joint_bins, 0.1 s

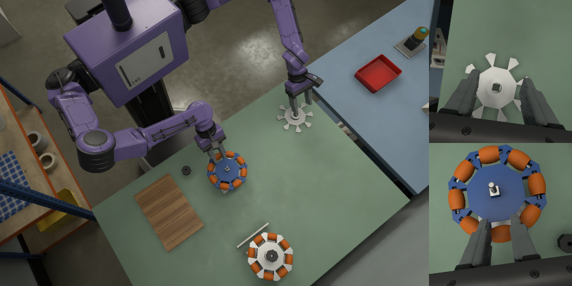R joints 107 12 64 109 45 84 85, 474 12 106, 48 -5 -87, -10 -100 0, 29. L joints 127 84 39 113 60 56 11, 526 393 105, 50 -7 -87, -14 -99 0, 57. Torso joints 764. Base. Camera 755 -202 1133, -30 21 -93, 64 76 -3

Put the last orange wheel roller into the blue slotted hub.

128 128 128 128 128 127 127 119 128 128 128 128 128 128 128 155 128 128 128 128
